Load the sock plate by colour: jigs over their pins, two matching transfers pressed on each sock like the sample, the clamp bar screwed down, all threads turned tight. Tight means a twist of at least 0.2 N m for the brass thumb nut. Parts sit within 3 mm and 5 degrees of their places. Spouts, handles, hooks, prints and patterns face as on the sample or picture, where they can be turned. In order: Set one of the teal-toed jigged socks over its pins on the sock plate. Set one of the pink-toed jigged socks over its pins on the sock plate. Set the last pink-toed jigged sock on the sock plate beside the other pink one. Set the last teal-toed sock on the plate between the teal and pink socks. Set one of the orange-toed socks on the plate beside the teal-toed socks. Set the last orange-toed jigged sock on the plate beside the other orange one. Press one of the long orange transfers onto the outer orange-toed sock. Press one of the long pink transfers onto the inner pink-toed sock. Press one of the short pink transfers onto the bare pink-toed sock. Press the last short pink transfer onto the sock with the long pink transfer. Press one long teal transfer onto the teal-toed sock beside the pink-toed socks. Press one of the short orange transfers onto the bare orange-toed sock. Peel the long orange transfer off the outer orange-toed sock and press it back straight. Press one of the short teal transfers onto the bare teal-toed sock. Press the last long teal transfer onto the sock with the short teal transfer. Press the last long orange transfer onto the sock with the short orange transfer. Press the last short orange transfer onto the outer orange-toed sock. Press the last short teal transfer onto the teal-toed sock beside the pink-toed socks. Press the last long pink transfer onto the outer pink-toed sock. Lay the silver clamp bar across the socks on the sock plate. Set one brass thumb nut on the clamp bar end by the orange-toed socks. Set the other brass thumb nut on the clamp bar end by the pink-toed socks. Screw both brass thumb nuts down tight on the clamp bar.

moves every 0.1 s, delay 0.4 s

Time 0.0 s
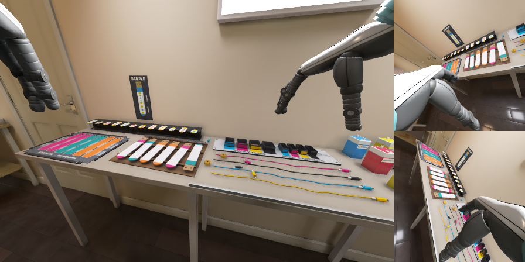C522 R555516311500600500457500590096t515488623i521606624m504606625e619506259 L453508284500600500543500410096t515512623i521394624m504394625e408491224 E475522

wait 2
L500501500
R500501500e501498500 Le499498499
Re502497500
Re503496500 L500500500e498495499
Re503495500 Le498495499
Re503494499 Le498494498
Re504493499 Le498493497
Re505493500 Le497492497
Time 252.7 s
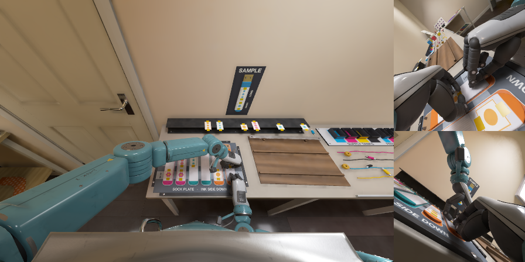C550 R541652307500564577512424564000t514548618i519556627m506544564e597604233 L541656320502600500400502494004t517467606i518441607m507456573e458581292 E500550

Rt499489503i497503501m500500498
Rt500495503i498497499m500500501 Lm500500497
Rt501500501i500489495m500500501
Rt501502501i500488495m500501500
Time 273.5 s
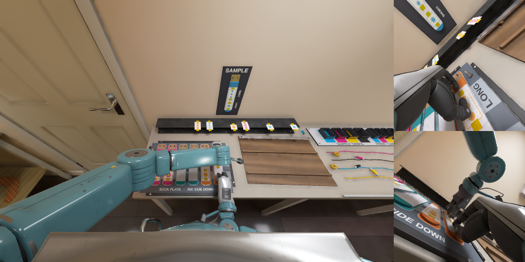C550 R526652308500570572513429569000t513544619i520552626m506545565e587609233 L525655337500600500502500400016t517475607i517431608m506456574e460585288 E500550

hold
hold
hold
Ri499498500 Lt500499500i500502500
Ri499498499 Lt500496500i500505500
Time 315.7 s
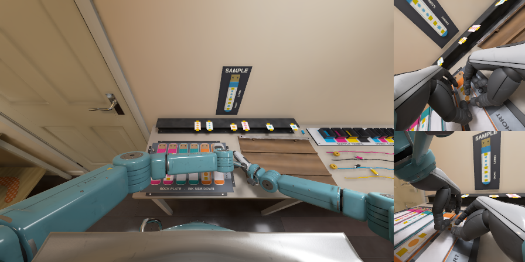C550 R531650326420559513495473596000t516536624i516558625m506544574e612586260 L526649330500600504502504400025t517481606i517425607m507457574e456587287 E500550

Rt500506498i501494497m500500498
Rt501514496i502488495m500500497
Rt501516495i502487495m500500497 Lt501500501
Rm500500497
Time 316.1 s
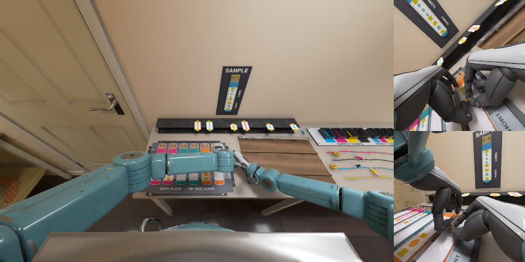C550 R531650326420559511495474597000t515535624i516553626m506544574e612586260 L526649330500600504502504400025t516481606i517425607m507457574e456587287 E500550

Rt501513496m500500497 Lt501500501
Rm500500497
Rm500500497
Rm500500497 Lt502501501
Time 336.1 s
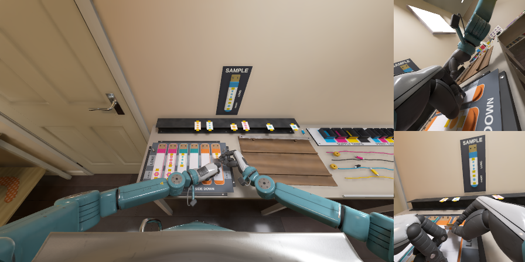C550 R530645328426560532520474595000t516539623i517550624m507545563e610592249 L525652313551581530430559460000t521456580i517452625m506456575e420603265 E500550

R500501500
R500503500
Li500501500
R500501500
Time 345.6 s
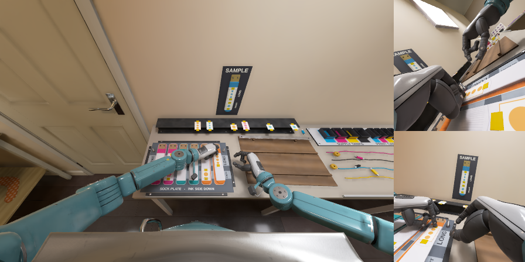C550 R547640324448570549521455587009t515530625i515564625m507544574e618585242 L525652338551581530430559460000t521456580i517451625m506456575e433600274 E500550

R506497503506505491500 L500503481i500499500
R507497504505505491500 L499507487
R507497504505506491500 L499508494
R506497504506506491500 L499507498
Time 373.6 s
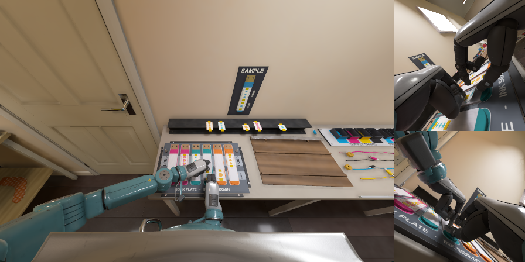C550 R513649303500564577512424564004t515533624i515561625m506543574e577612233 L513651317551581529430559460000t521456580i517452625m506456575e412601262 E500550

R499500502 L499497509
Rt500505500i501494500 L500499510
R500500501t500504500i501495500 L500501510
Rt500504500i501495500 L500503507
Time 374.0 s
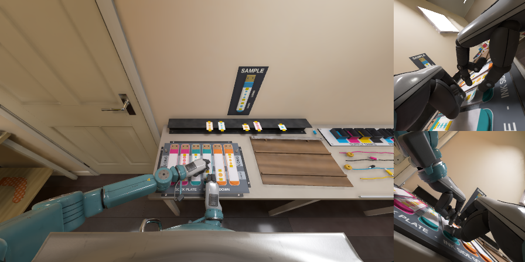C550 R513649304500564577512424564002t515534624i516559626m506543574e577612233 L512650317551581529430559459000t521456580i517452625m506456575e411600263 E500550

Rt500501499i500497499 L499506503
Rt501505498i501494498m500500499 L498506500
Rt501507497i501493497m500500497 L498506499
Rt501511497
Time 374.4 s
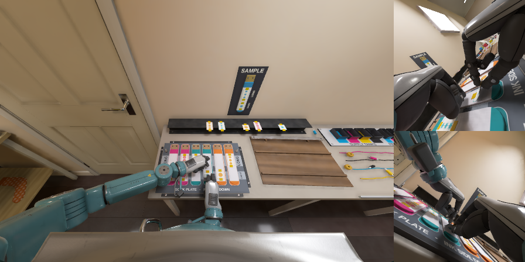C550 R513648304500564577512424564000t515540625i517553626m506543574e577612233 L512650322551581529430559460000t521456580i517452625m506456575e413600265 E500550

Rt501512497i501495498m500500497
Rm500500497
Rt501510497m500500497 Li500502499
Rm500500497
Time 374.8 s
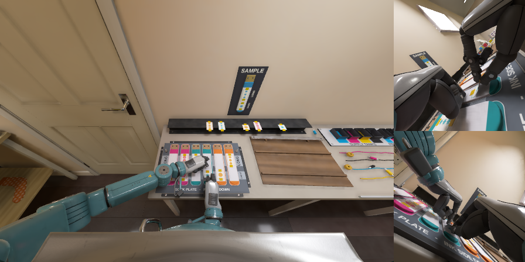C550 R513649304500564577512424564000t515538624i517549625m506543572e577612233 L512652322551581529430559460000t521456580i517451625m506456575e414602263 E500550

Rm500500497 Li500503499
L500502500i499500500
R500499501m500501498 Li500501500
R500497502 Li500503499
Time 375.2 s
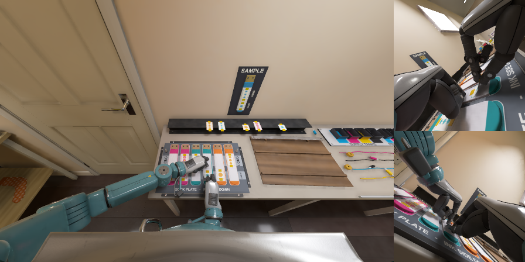C550 R513648304500564577512424564000t515539625i517549625m506543568e577612233 L512652322551581529430559460000t521456580i517451625m506456575e414602262 E500550

R500494503 Li500504499
R500493504
R500492505
R500492505
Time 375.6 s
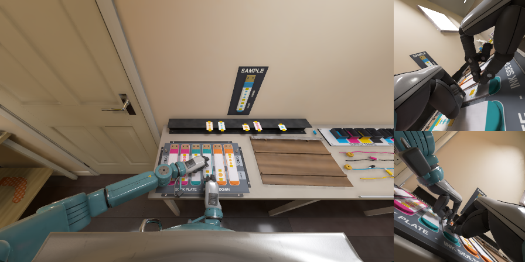C550 R513648305500564577512424564000t515539625i517549625m506544565e577612233 L512652322551581529430559460000t521456580i517451625m506456575e414602262 E500550

R500493506 Li500504499
R501495506
R500497505
R500499502
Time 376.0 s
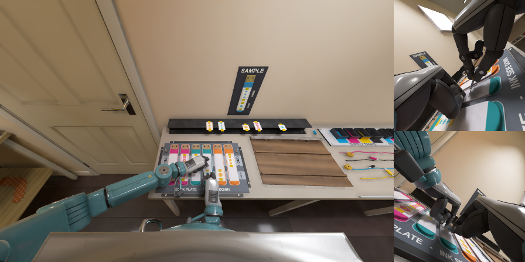C550 R513645306500564577512424564000t515539625i517549625m506544565e577612234 L512652322551581529430559460000t521456580i517451625m506456575e414602262 E500550

hold
hold
hold
Li500502499
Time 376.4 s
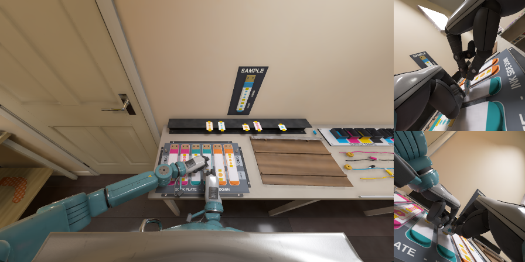C550 R513643308500564577512424564000t515539625i517549625m506544565e578611234 L512652322551581529430559460000t521456580i517453624m506456575e414602262 E500550

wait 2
Ri500496499m500500499 Li500501500
L500503500
Ri500497499 L501502500
Rm500500501 L502501500
R501501500 L502498500
R501503500 L503494500
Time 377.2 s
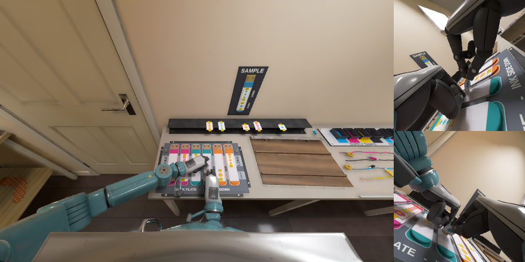C550 R513643308500564577512424564000t515539625i517550625m506544565e578611235 L512652322551581529430559460000t521456580i517453624m506456575e414602262 E500550

R501504499 L501489501499500502500
R501505499e500500503 L497485503497500505500i500499500
R500505498 L490484504494500509500
R500505498 L484487503492500513500
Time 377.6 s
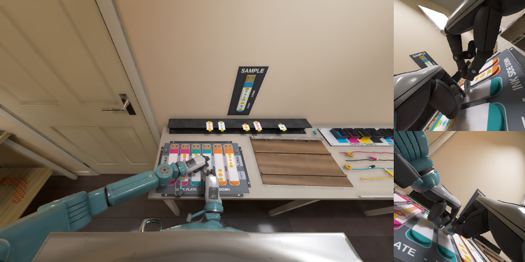C550 R513643308500564577512424564000t515540624i517551625m506544565e578611234 L512652322551581529430559460000t521456580i517453624m506456575e414601263 E500550

R500503498 L484491502493500513500
R500502498 L487495501494500510500
R500501499 L493497500497500506500
hold
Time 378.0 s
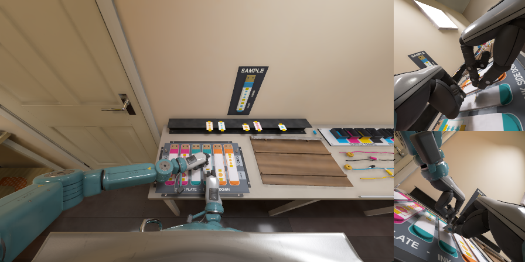C550 R514645307500564577512424564000t515540624i517551625m506544565e578611235 L511646322545585526426552457000t521456580i518454624m506456575e409588279 E500550

hold
hold
hold
hold
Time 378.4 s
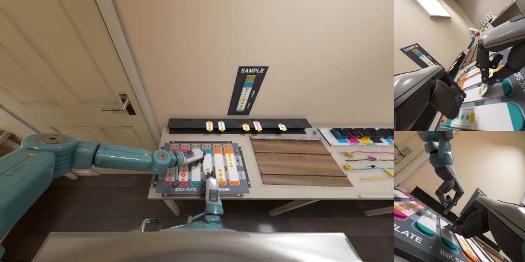C550 R514646307500564577512424564000t515540624i517551625m506544565e577612235 L505643323533593519420538453000t521456580i518455624m506456575e408572291 E500550

L501500501
hold
hold
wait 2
R500500499
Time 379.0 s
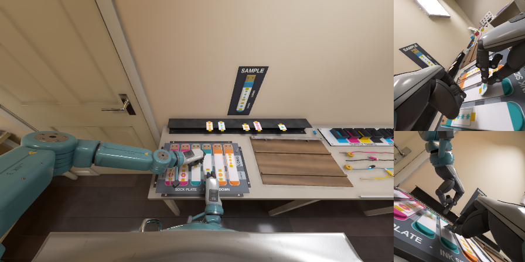C550 R514646307500564577512424564000t515540624i517551625m506544565e578611235 L505643323532593519420537453000t521456580i518455624m506456575e409571292 E500550

R500502498
R500504497
R500505497
R500504498
R500503499
hold
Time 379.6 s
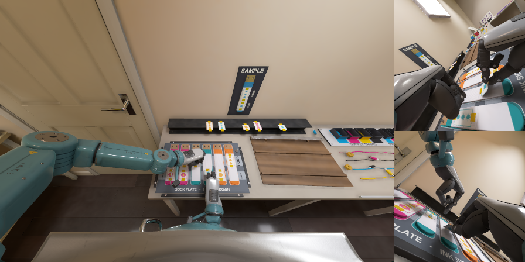C550 R514647306500564577512424564000t515540624i517551625m506544565e577612234 L505643323532593519420537453000t521456580i518455624m506456575e409571292 E500550

hold
hold
L503501497501500497500
L506503492502501494500
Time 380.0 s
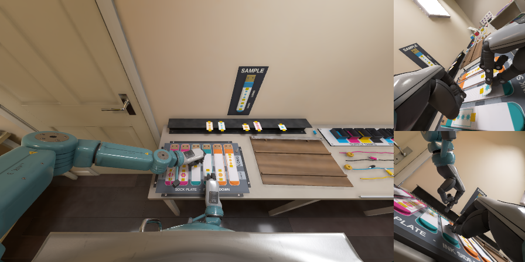C550 R514648306500564577512424564000t515540624i517551625m506544565e577612234 L505643323532593519420537453000t521456580i518455624m506456575e409571292 E500550

L510505486505501491500
L512506483507500488500
L511508484507499488500
L508509487506500491500
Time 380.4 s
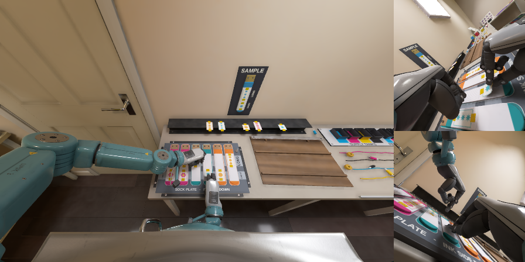C550 R514648306500564577512424564000t515540624i517551625m506544565e577612234 L506644322535592520421540454000t521456580i518455624m506456575e408575289 E500550

L505509492503500495500
L502510497
L501509500501500499500
R500501500 L500509499
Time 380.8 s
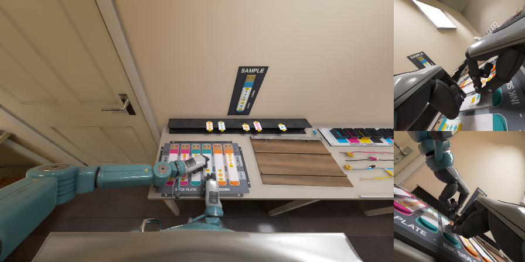C550 R514648306500564577512424564000t515540624i517551625m506544565e577612234 L511646316548583528428555458000t521456580i518455624m506456575e407594271 E500550

L499510499
L498509499
L497509499
L497509499
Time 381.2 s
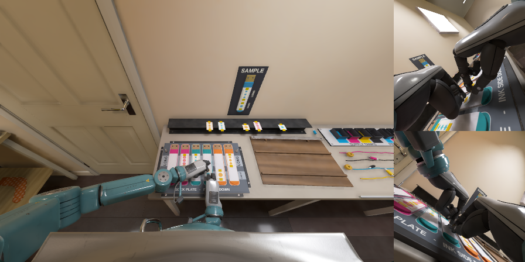C550 R514648306500564577512424564000t515540624i517551625m506544565e577612234 L512649315551581529430558460000t521456580i518455624m506456575e409598265 E500550

L497509500
Li500499500
hold
hold
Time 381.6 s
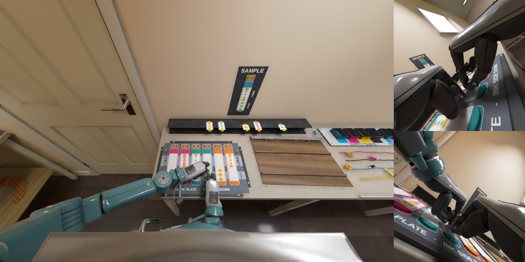C550 R514649306500564577512424564000t515540624i517551625m506544565e577612234 L512652315552580530430559460000t521456580i517453624m506456575e411602259 E500550

Rt501504499i501498499
R499499500t501500500i500501500
Rt500499500
Rt500499500i499502501 Li499500500
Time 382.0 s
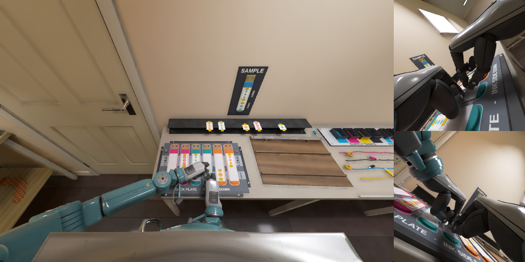C550 R514649306500564577512424564000t515540624i517551625m506544565e577612234 L512652315552580530430560460000t521456580i517451625m506456575e412603258 E500550

Rt500499500i499504501
R500500501t500498499i499505501
Rt501492499i499510500m500499503
Rt501491499m500499505 L500508501i500502499
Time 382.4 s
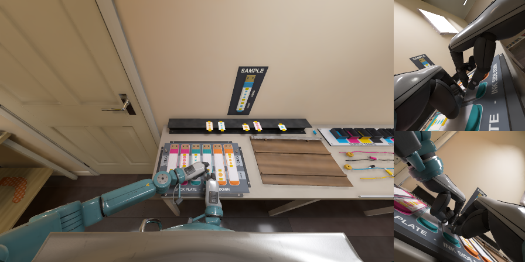C550 R514648306500564577512424564000t514537625i517550625m506544565e577612234 L511652315552580530430560460000t521456580i517451625m506456575e412603258 E500550

Rm500499505
Rt502494500i500503500m500500505
R500499499m500500503
Rm500500502
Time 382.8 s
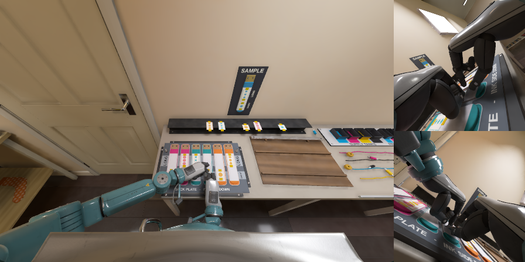C550 R514648306500564577512424564002t514533624i516557626m506544567e577612234 L511652314552580529430560460000t521456580i517450625m506456575e412603257 E500550

R499498499m500500502
R499498498
R499498498t501498501
R500499497t502500501
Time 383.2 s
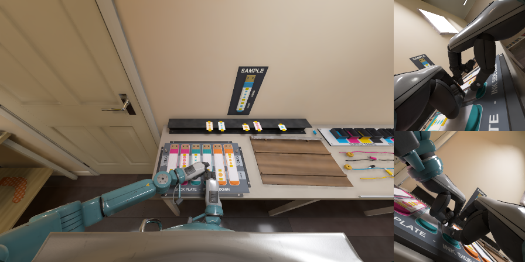C550 R514648306500564577512424564008t515529624i516561626m506543573e577612235 L512652314552580530430560460000t521456580i517451625m506456575e412603258 E500550

R500499497t501502501
R501500498t500505500
R500500499t499505500
R500500498
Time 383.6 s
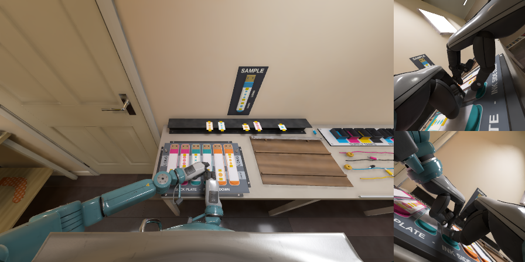C550 R513647305500564577512424564011t516527625i516561626m506543574e577612234 L512652315552580530430560460000t521456580i517451625m506456575e412603258 E500550

R500500498t499502500
R501500498 Li500500499
R501500497 Li500499500
R500500495
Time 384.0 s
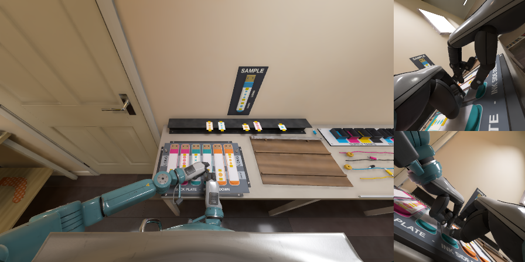C550 R513647305500564577512424564006t516531625i516561626m506543574e577612233 L512652315552580530430560460000t521456580i517451625m506456575e412603258 E500550

R500500493
R500500491 Li499499500
R500500492 Li499498500
R500500496
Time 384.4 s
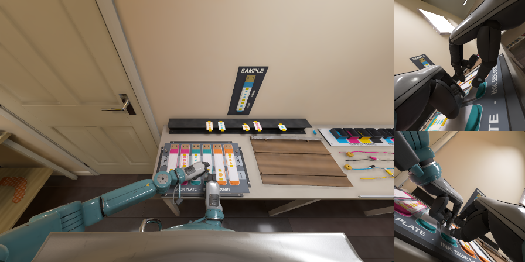C550 R514647303500564577512424564005t515532625i516561626m506543574e578612233 L512652315552580530430560460000t521456580i517451625m506456575e412603258 E500550

R500500499
Li499498500
hold
Li499498500
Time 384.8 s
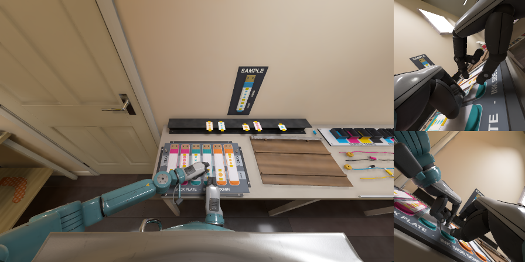C550 R513647299500564577512424564005t515532625i516561626m506543574e578611230 L512652315552580530430560460000t521456580i517450625m506456575e412603258 E500550

hold
Li499497500
hold
hold
R501500502
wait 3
R508497501t500497500i499503500 L501505501
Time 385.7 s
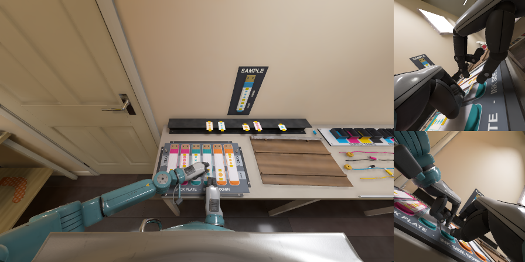C550 R513647299500564577512424564005t515532625i516561626m506543574e578611230 L512652314552580530430560460000t521456580i517450625m506456575e412603258 E500550

R517493501500501500500e517495501 L502502502
R529488503e527491502 L504498503
R535485509500501500500 L504495503
R530487523500501500500 L503496504
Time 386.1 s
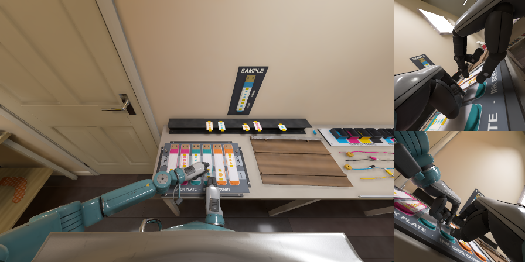C550 R515646299500564577512424564006t515532625i516562626m506543574e580611230 L512652314552580530430560460000t521456580i517450625m506456575e412603258 E500550

R521493536 L501499503i499497501
R513497548 L499504502i500499500
R509500555e498498530 L498506501i500501500
R506500558e494499533
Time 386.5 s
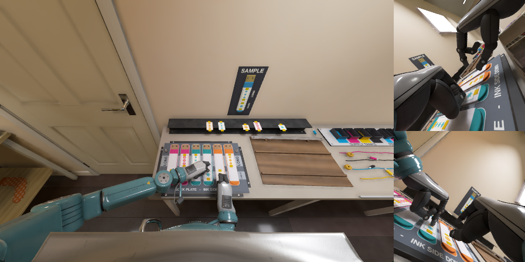C550 R526641302501564576513424564009t515529625i515564626m506544575e588608230 L512651315551581529430559460000t521456580i517451625m506456575e411601262 E500550

R506500558e493498533 L500500499
R506501557e491497532 L501496497
R507501557e489495532 L501493494
R507500556e487494532 L501495490i500502499e493492508
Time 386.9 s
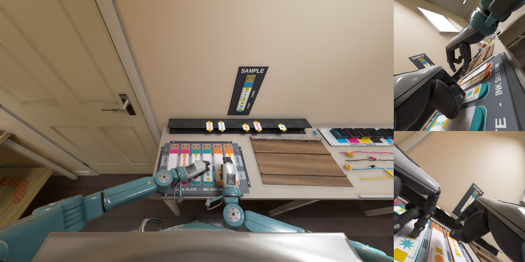C550 R531640323501564577513424563009t515529625i515564626m506544575e592606240 L512652316551581529430559460000t521456580i517450625m506456575e412602261 E500550

R506500553e486494531 L500500488i500501500
R504500543 L501505488i500501500
R502500530 L501508492i500499500
R501500515 L501504496
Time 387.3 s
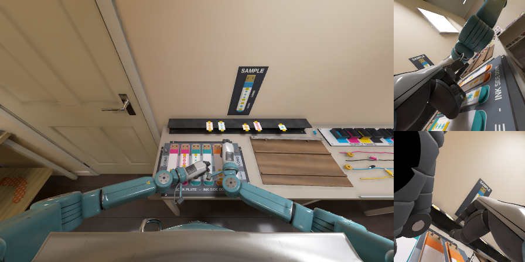C550 R534641347501564577513424563009t515529625i515564626m506544575e588605253 L513650314551581529430559460000t521456580i517452625m506456575e410600263 E500550

L500499498
L501496495i500498501
L501494491
L500498489i500498501
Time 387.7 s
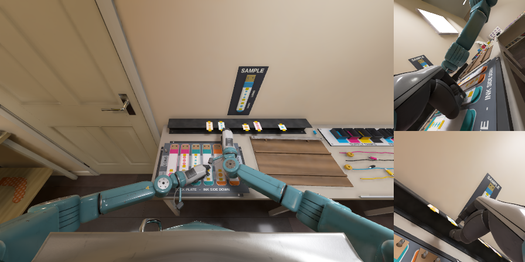C550 R536640363500564577513424564009t515529625i515564626m506544575e583602264 L513652311551581529430559460000t521456580i517453624m506457575e409601261 E500550

L499503489
L499507492
L498507497
L499504499
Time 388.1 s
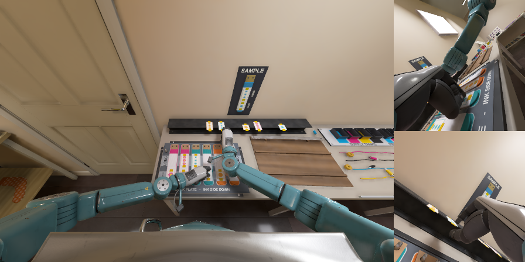C550 R536640363501564577513424564009t515529625i515564626m506544575e582602264 L513650308551581529430559460000t521456580i517452625m506457575e408599263 E500550

L500499500
L500493503i500502499
L498488508
L491486519
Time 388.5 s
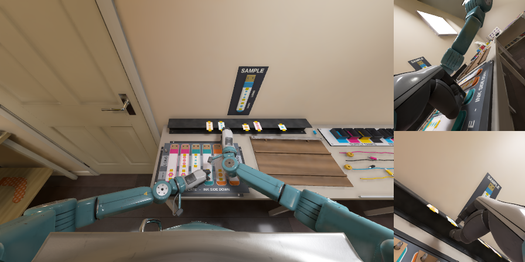C550 R536640363501564577513424564009t515529625i515564626m506544575e582602264 L512652305551581530430559460000t521456580i517451625m506457575e408601259 E500550

L483487531i500501500
L477488542i500499500
L474489548i500501500
L473489550i499500500
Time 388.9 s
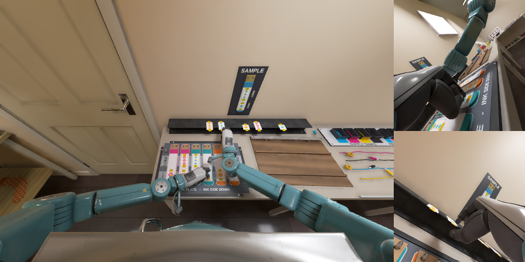C550 R536640363501564577513424564009t515529625i515564626m506544575e582602264 L512648307551581529430559460000t521456580i518453624m506457575e406598262 E500550

L474490549i500498501
L478492542i500499500e506500505
L483494531
L490497517
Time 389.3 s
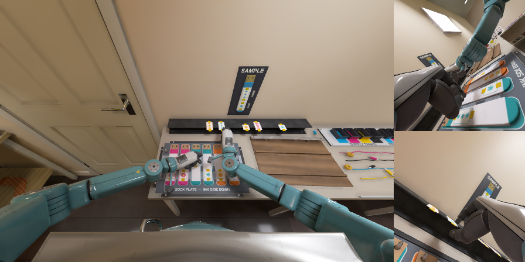C550 R536640363501564577513424564009t515529625i515564626m506544575e582602264 L500643328551581529430559460000t521456580i517453624m506457575e403594267 E500550

L496498508
hold
L500500500
hold
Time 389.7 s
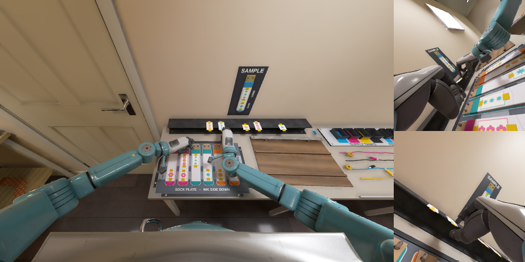C550 R536641363501564577513424564009t515529625i515564626m506544575e582602264 L493640341551581529430559460000t521456580i518454624m506457575e405594269 E500550

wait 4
R500500499
hold
hold
hold
R500500503
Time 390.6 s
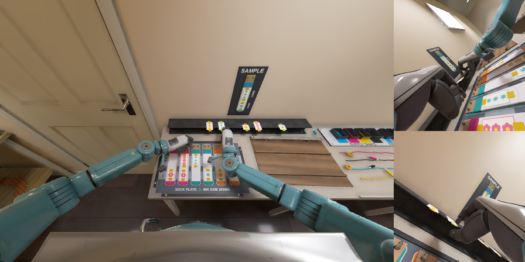C550 R536641363501564577513424564009t515529625i515564626m506544575e582602264 L493640342551581529430559460000t521456580i518455624m506457575e405593270 E500550

R500500507
R499499512
R499499514t500505500i500496500
R500499513t500507500i500494500
R500499509t500507500i501494500
